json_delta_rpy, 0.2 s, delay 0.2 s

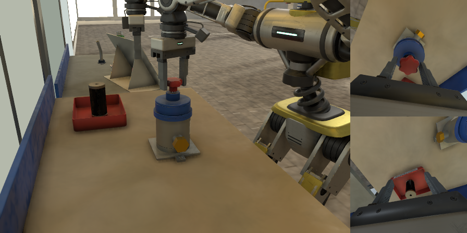R 448 -301 231, 0 0 -100, 36 93 0, 79. L 448 -52 192, 0 0 -100, 97 23 0, 56. Base. Camera 806 635 417, -43 -82 -38, -88 47 1

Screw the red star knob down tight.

{"left": {"rotation": {"roll": 0.0, "pitch": 0.0, "yaw": -17.3}, "grip": 0.34}}
